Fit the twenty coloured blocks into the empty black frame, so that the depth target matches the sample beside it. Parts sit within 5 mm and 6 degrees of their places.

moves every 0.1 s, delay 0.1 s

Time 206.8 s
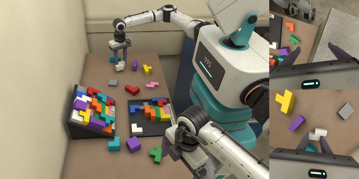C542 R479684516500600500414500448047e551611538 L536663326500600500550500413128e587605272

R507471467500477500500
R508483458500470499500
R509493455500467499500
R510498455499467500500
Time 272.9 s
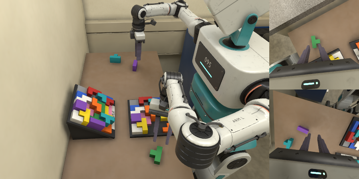C542 R505663499500600500517500401031e565608543 L527676365491595469403500526038e535598312

hold
L500509500
L500519500
L500524500
L500525500500499500500
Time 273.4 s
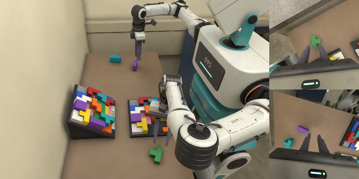C542 R505663499500600500517500402031e565608543 L527683365491594468403500526038e534602313

L500520501
L500513500
L500506500
L500502500
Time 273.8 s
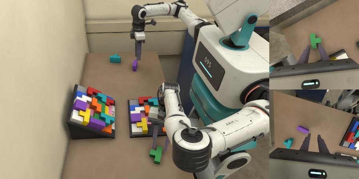C542 R505663499500600500517500402031e565608543 L528689365492594468403500525038e534606313

hold
L500500500500500500476
L500499500
hold
hold
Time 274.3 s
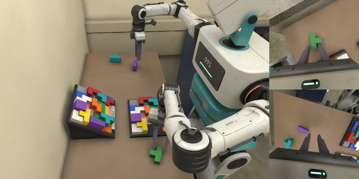C542 R505663499500600500517500402031e565608543 L528689365492594468403500525023e534606313

hold
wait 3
L500489500500501500500e501490498
L500476502500503500500e501482500
L501468508500510500500
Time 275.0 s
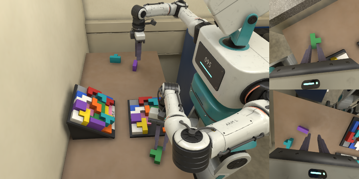C542 R505663499500600500517500402031e565607543 L527686365491595469404499526022e534602313

L502468515500518499500
L502478522500525499500
L502489527500531500500
L502497529500534500500
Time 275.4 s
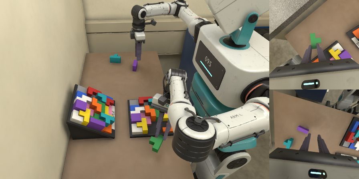C542 R505663499500600500517500402031e565607543 L528674373482595473416500555022e532596318

L503500530500535500500
L503500530500535500500
L504500530500534500500
L504500527501530500500
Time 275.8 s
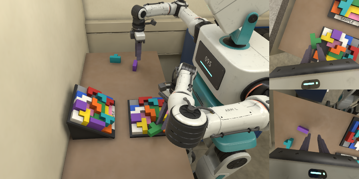C542 R505663499500600500517500402031e565607543 L529674386471595485457501590022e530595325

L503500523501526500500
L502500516501519500500
L501500510500511500500
L501501504500505500500
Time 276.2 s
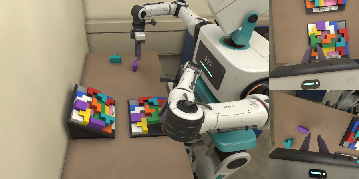C542 R505663499500600500517500402031e565607543 L531674395468595497491500600022e529595327

L500502501
hold
hold
hold
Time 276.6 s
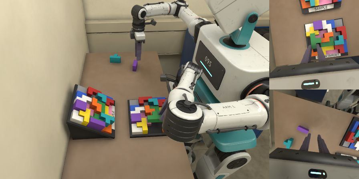C542 R505663499500600500517500402031e565607543 L531675396467595498493500600022e529596327

L500502500500499500500
L500505500500498500500
L500507500
L501508500
L501510500
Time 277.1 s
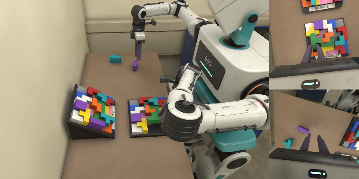C542 R505663499500600500517500402031e565607543 L531677395468595497491500600022e529597328

L500513500
L500514500
L500513500
L500512500
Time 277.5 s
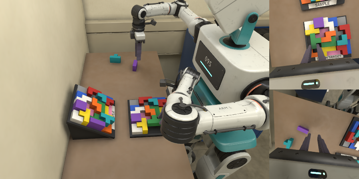C542 R505663499500600500517500402031e565607543 L531683395468595497491500600022e528601329

L500512499
L500509500
L500505500
L500502500
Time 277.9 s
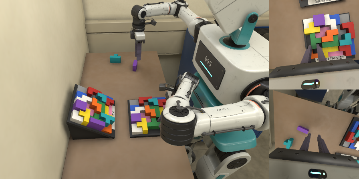C542 R505663499500600500517500402031e565607543 L531687395467595497491500600022e528603329

hold
hold
L500500500500500500515
L500500500500500500509
hold
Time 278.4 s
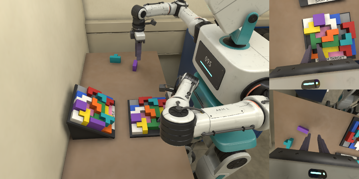C542 R505663499500600500517500402031e565607543 L531688395467595497491500600035e528604329

hold
hold
hold
R497501503 L500494500
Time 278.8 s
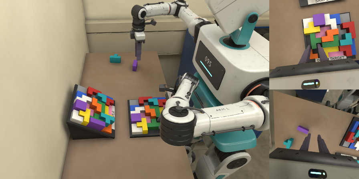C542 R505663499500600500517500402031e565607543 L531688395467595497491500600031e528604329

R493503507500501500500 L500483500e502486499
R486507514500503500503 L500471495500497499500
R477511524500505500500 L501461487500493498500
R470514530500506500511 L501459474500487497500
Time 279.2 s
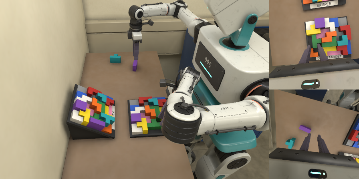C542 R499666505500600499513499401033e563608543 L531675393469595496486500599031e530595325

R468515532501507500500 L503463461501480495500
R468515533501507501509 L503472453502475494500
R467516533501507501500 L504486450502474493500
R467516534501507501509 L504495451502473493500
